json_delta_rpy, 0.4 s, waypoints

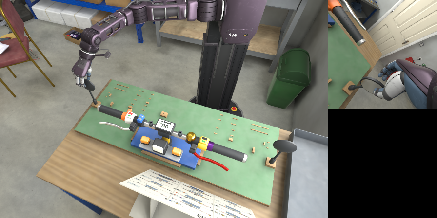R 363 -704 1042, -9 -25 -96, 94 -34 0, 27, tips 12 20 104, 20 59 106, 5 59 105, -8 34 55, -18 33 50. Base. Camera 1015 -285 1725, -59 -7 -80, -5 100 -5

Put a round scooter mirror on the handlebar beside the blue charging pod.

{"arm": {"position": {"x": -0.3, "y": -1.0, "z": -10.1}, "thumb": {"thumb_x": 0.1, "thumb_y": -0.1, "thumb_z": 0.0}, "index": {"index_x": -0.3, "index_y": -0.1, "index_z": -0.3}, "middle": {"middle_x": 0.0, "middle_y": 0.2, "middle_z": 0.1}, "ring": {"ring_x": -0.1, "ring_y": 0.6, "ring_z": -0.1}, "little": {"little_x": 0.3, "little_y": 0.0, "little_z": -0.5}}, "base": {"forward": 0.0, "left": -0.1, "turn_left": 0.0}}
